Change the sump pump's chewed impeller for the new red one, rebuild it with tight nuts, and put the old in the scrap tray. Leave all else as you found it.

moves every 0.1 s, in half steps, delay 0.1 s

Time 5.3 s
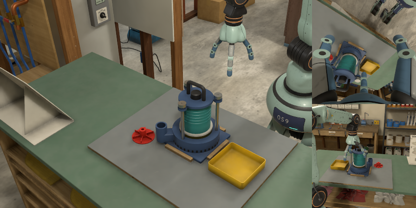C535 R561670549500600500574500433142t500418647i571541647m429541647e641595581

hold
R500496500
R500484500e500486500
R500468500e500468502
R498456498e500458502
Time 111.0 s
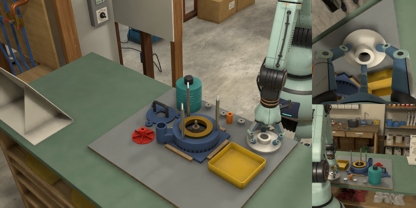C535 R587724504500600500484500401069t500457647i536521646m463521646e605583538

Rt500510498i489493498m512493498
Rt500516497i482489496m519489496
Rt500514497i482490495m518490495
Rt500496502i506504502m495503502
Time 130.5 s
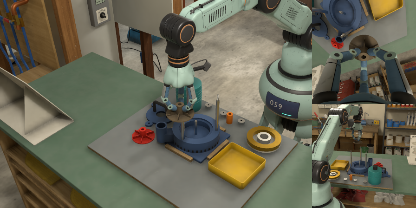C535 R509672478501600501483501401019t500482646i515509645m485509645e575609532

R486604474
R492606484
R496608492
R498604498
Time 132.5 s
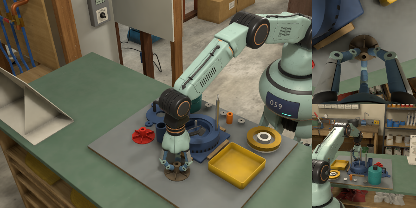C535 R507722472500600500484500401022t500481646i516510646m484510646e568628526

Rt500493500i507504500m494504500
Rt500493500m493504500
Rm495503501
Rm497501501
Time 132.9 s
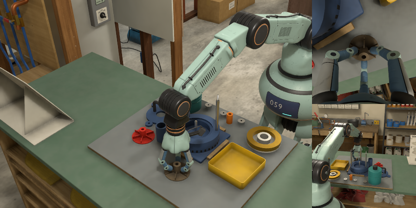C535 R507723472500600500483500401037t500473646i523513646m478514646e568629526

Rt500499501
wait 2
R500480500
R500454500t500499500i501501500m499501500
R500426500500496500500
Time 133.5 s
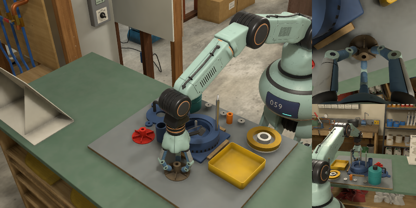C535 R507720472500600500484500401039t500472647i524514646m476514647e569626526

R500406502500492500500
R500396504500486500500i501500500m499500500
R498390506500480500500
R494392510502476500500
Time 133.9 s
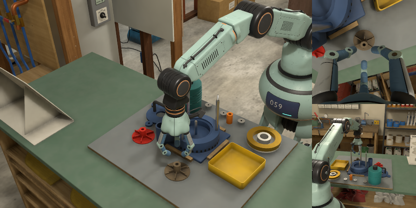C535 R507699473500600500491500400041t500471647i525515647m475514647e572617529

R490392514502474500500
R484398526500474500500
R478406538500476498500
R470432552500478498500
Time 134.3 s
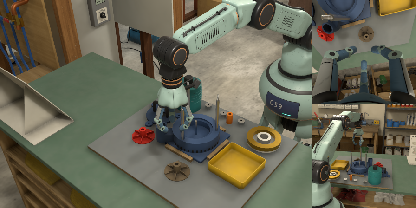C535 R504679476499600500508500400041t500471647i525514647m475514647e572614531

R461460564500480500500
R455498576502478500500
R451530582502476500500
R451556578500476500500
